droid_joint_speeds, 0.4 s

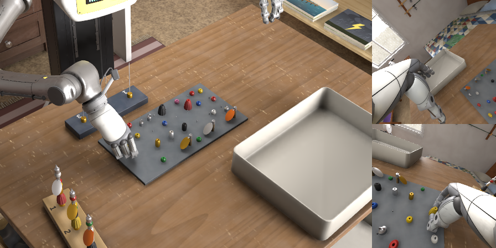R joints 52 63 -36 92 -114 64 -137, 699 -257 18, 4 27 -96, 100 -4 3, 5, tips 17 36 122, 18 68 123, 7 47 79, -11 44 70. L joints 99 54 -55 100 77 -98 65, 678 135 323, 0 0 -100, -100 0 0, 104, tips 9 10 133, 25 -112 135, 6 -113 135, -11 -113 131. Torso joints 569. Camera 1686 -809 1203, -58 43 -69, 56 83 5

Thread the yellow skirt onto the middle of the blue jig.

[0.06, 0.04, 0.02, 0.03, 0.07, 0.07, 0.00, 1.00, 0.000, 0.000, 0.000, 0.000, 0.000, 0.000, 0.000, 0.000, -0.005, 0.000, 0.001, -0.006, 0.00, 0.00, 0.00, 0.00, 0.00, 0.00, 0.00, 0.00, 0.000, 0.000, 0.000, 0.000, 0.000, 0.000, 0.000, 0.000, 0.000, 0.000, 0.000, 0.000, 0.000]
